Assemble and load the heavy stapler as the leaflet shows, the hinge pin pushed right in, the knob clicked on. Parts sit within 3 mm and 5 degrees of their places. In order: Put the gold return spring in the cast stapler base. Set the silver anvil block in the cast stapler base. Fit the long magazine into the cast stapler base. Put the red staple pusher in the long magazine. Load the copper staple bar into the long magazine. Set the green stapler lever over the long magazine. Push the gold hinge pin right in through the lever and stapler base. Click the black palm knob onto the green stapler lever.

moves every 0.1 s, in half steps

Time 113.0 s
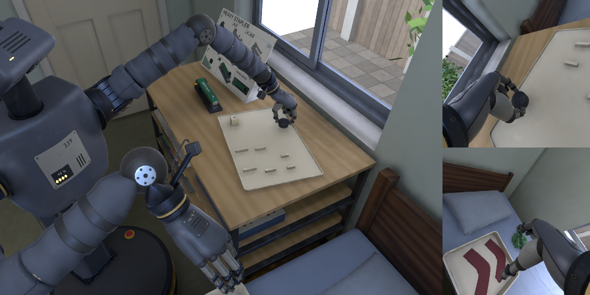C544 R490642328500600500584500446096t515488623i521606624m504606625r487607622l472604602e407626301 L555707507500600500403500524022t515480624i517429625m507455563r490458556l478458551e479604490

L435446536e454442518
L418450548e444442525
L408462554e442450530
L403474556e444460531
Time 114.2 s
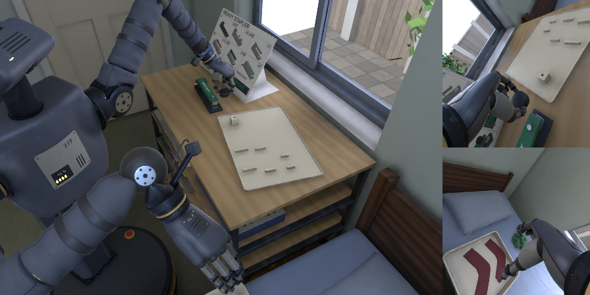C544 R490642328500600500584500446096t515488623i521606624m504606625r487607622l472604602e407626301 L494692542501600500403501523023t518480624i517429625m507455563r490457555l478458551e446584508

L435510536e483508518
L458516524
L481516513
L494514504
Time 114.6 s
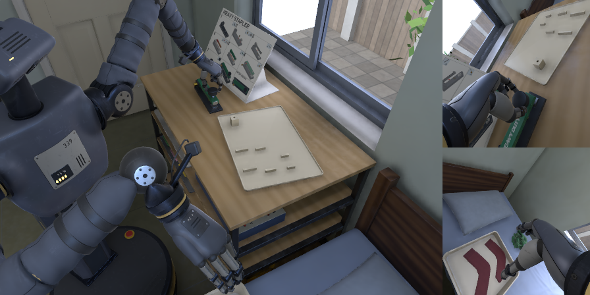C544 R490642328500600500584500446096t515488623i521606624m504606625r487607622l472604602e407626301 L484695548501600500403501524023t518480624i517429625m507455562r490457555l478458551e443586512

hold
L500502500
hold
Lt502465488
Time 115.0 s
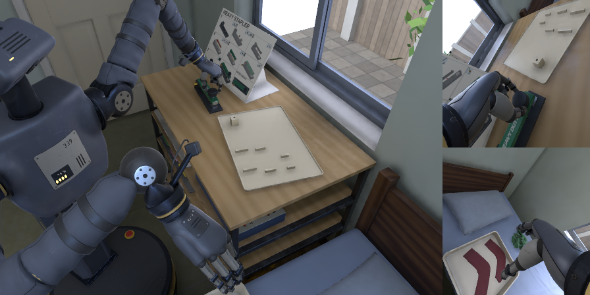C544 R490642328500600500584500446096t515488623i521606624m504606625r487607622l472604602e407626301 L483696548500600500403500523023t518480624i517429625m507455562r490457555l478458551e443587512

hold
hold
L500500500
L502502501
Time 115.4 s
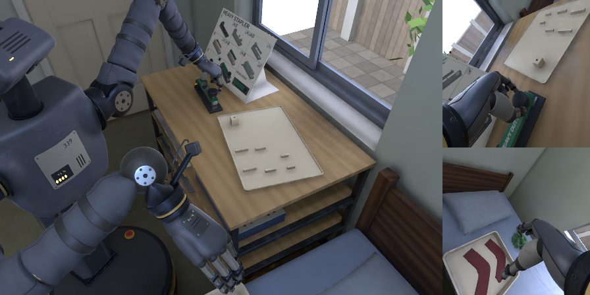C544 R490642328500600500584500446096t515488623i521606624m504606625r487607622l472604602e407626301 L484696548500600500403500523023t517480624i517429625m507455562r490457555l478458551e443587512

L501504503
L501504503
L502506501
L500508500
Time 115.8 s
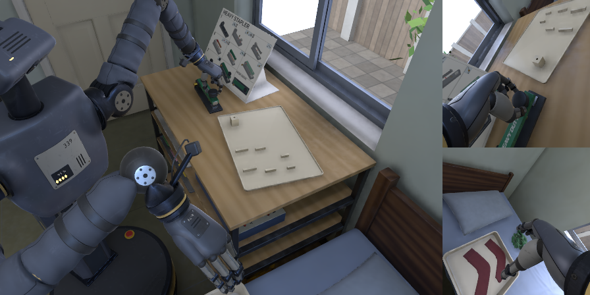C544 R490642328500600500584500446096t515488623i521606624m504606625r487607622l472604602e407626301 L484698549500600500403500523023t517480624i517429625m507455562r490457555l478458551e443588513

L500510500
L498510499
L498510499
L498510499
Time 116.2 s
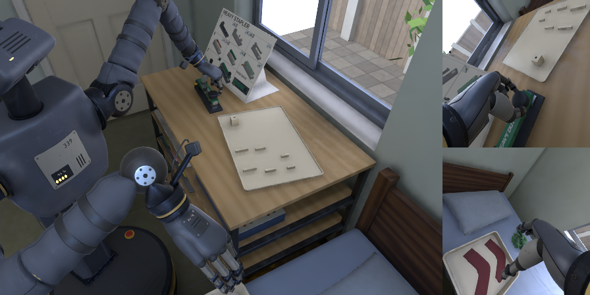C544 R490642328500600500584500446096t515488623i521606624m504606625r487607622l472604602e407626301 L484700549500600500403500524023t517480624i517429625m507455562r490457555l478458551e443589514

L500510500
L500514500
L500518500
L499522502
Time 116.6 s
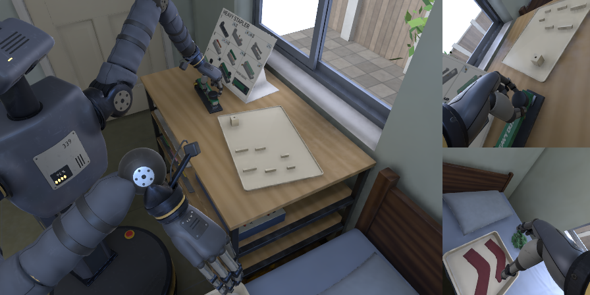C544 R490642327500600500584500446096t515488623i521606624m504606625r487607622l472604602e407626301 L484700549501600500403501523023t517480624i517429625m507455562r490457555l478458551e443590515

L499526502
L499526502
L499526502
hold
L499524502
L499520502
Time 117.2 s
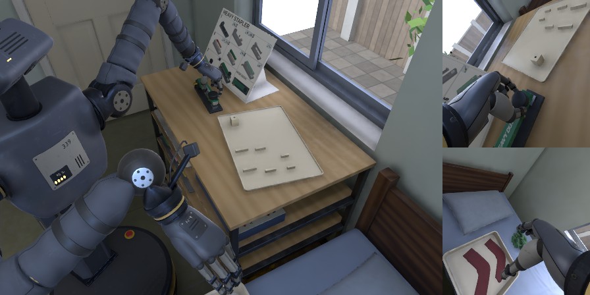C544 R490642327500600500584500446096t515488623i521606624m504606625r487607622l472604602e407626301 L484701549501600500403501523023t517480624i517429625m507455562r490457555l478458551e443590515

L499516502
L499512502
L499506502
L499502502
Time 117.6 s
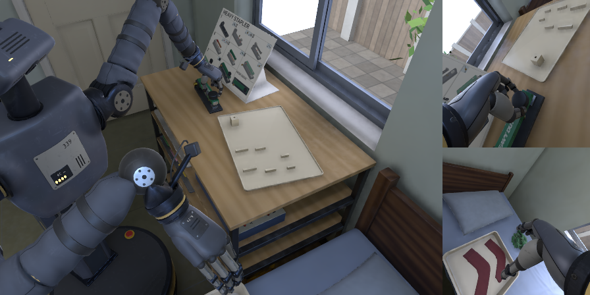C544 R490642327500600500584500446096t515488623i521606624m504606625r487607622l472604602e407626301 L484700549500600500403500523023t517480624i517429625m507455562r490457555l478458551e443590515

L499500502
L499498502
hold
L500498500
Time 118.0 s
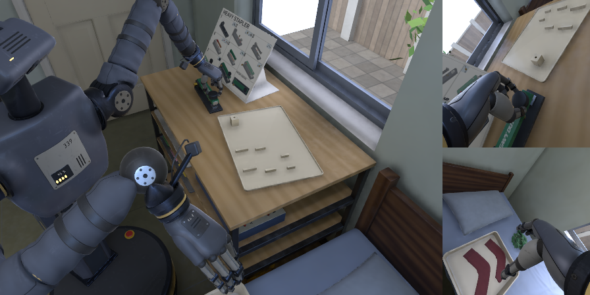C544 R490642328500600500584500446096t515488623i521606624m504606625r487607622l472604602e407626301 L484700549500600500403500523023t517480624i517429625m507455562r490457555l478458551e443590514

hold
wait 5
L498496499
hold
hold
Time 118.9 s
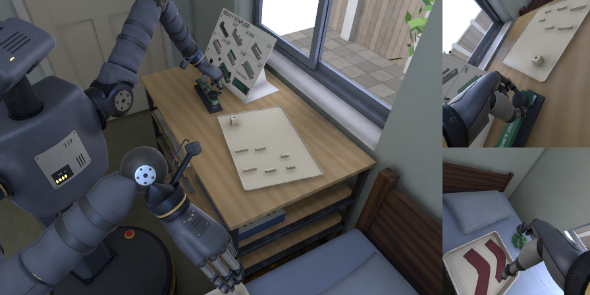C544 R490642328500600500584500446096t515488623i521606624m504606625r487607622l472604602e407626301 L484700549500600500403500523023t517480624i517430625m507455562r490457555l478458551e443589514

hold
L500500500t500481496i501518495
Lt501500500i500501500
Lt500502500i500499500
Lt501502500i501497500
Lt500503500i500497500
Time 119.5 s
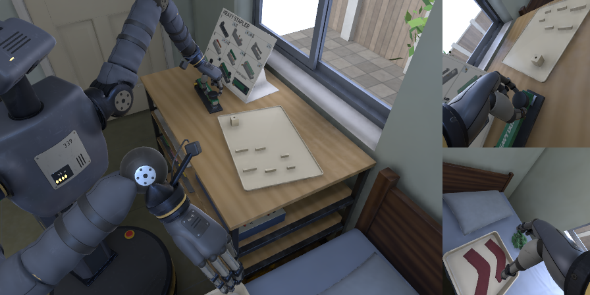C544 R490642328500600500584500446096t515488623i521606624m504606625r487607622l472604602e407626301 L484700549500600500403500523027t517483624i517427626m507455562r490457555l478458551e443589514

Lt500507500i500492500m500501503r500501502l500501501
Lt499514500i499485500m500501507r500502506l501503503
Lt499513500i499485500m500501509r500501504l500501504
Lt499509500r500503504l500501503
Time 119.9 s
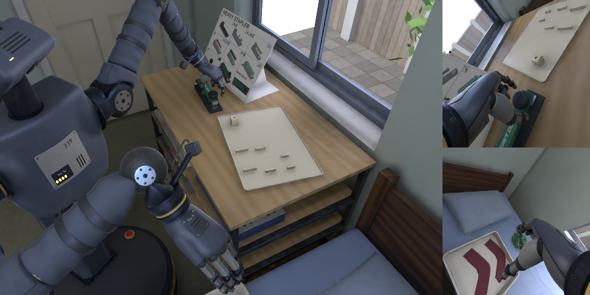C544 R490642328500600500584500446096t515488623i521606624m504606625r487607622l472604602e407626301 L484700549500600500403500523044t516494625i516413626m507457569r490459560l478460553e443589514

Lt499503500i499496500m499500505r500501505l501501506
hold
hold
Lm500500501r500500502
Lr500500501
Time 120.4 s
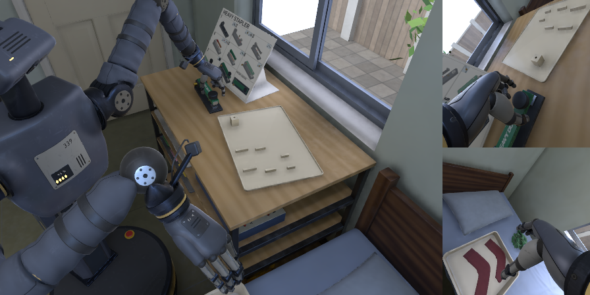C544 R490642328500600500584500446096t515488623i521606624m504606625r487607622l472604602e407626301 L484700549500600500403500523049t515497625i515409626m506457574r490460565l479461559e443589514

L500496500
L500492500
L500482500
L498468499
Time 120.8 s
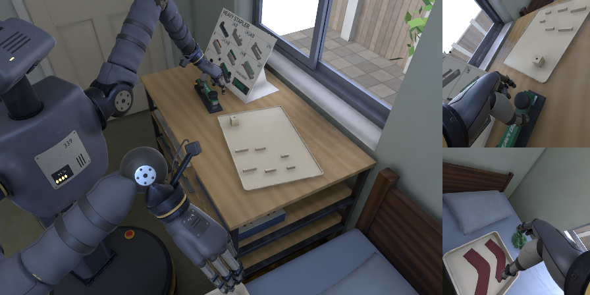C544 R490642328500600500584500446096t515488623i521606624m504606625r487607622l472604602e407626301 L484697549500600500403500523049t515497625i515409626m506457574r490460566l479461559e443588513

L498456499
L495448497
L489440495
L483434490
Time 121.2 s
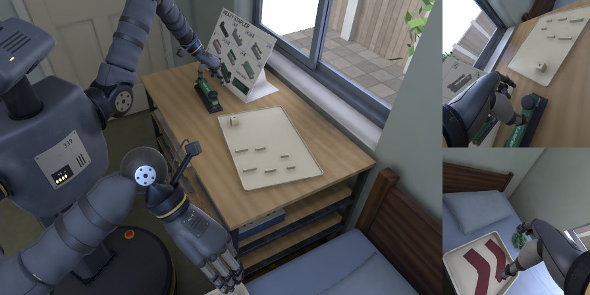C544 R490642328500600500584500446096t515488623i521606624m504606625r487607622l472604602e407626301 L483687548500600500403500523049t515497625i515409626m506457574r490460566l479461559e441581508

L474428486
L466422484e495456445
L466424484e545474426
L470434484e595502419
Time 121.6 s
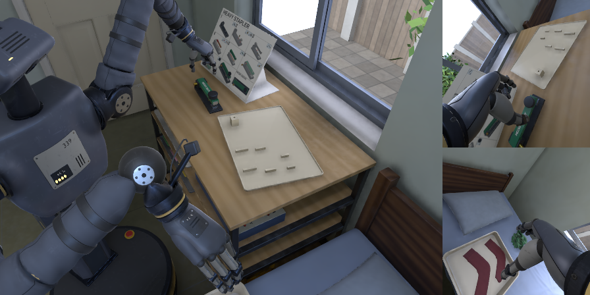C544 R490642328500600500584500446096t515488623i521606624m504606625r487607622l472604602e407626301 L475669545501600500403500523049t515497625i515409626m506457574r490460566l479461559e443573495

L479448488e596520437
L487466494e561520464
L492482498e531512486
Le512506497
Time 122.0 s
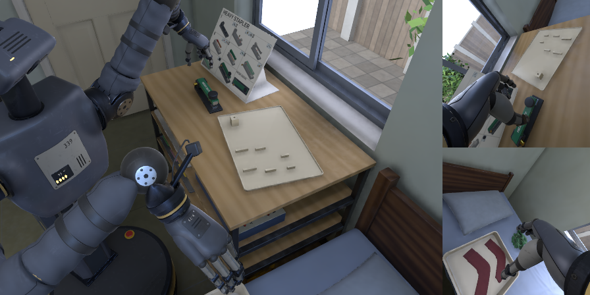C544 R490642328500600500584500446096t515488623i521606624m504606625r487607622l472604602e407626301 L473662543500600500403500523049t515497625i515409626m506457574r490460566l479461559e457576485

hold
hold
hold
hold
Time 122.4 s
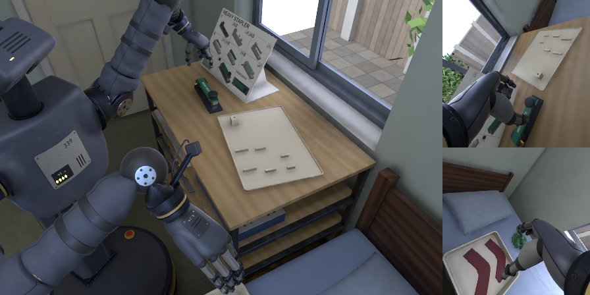C544 R490642328500600500584500446096t515488623i521606624m504606625r487607622l472604602e407626301 L473662543500600500403500523049t515497625i515409626m506457574r490460566l479461559e457576485

L497500501
hold
hold
hold
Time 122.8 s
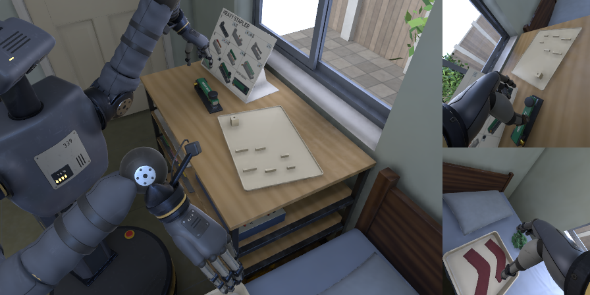C544 R490642328500600500584500446096t515488623i521606624m504606625r487607622l472604602e407626301 L472662543500600500403500523049t515497625i515409626m506457574r490460566l479461559e457576485

hold
hold
hold
hold
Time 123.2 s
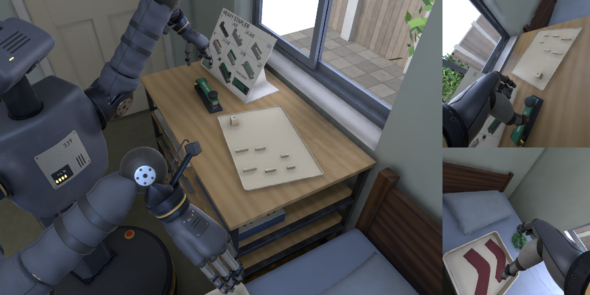C544 R490642328500600500584500446096t515488623i521606624m504606625r487607622l472604602e407626301 L472662543500600500403500523049t515497625i515409626m506457574r490460566l479461559e457576485

done
